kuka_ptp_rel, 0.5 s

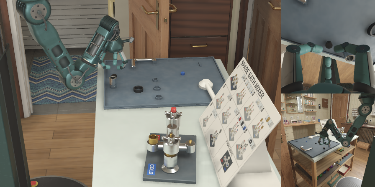R joints -31 16 128 34 -113 148, 352 229 62, 1 0 -100, -9 -100 0, 34, tips 0 -25 136, 22 13 137, -22 12 137. Torso joints 607. Base. Camera 468 -1632 956, 0 88 -48, 100 -1 -1

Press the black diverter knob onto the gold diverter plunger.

PTP_REL {A1 -0.39, A2 -0.99, A3 -1.21, A4 -0.44, A5 1.45, A6 -1.45}
GRIP(34.1)
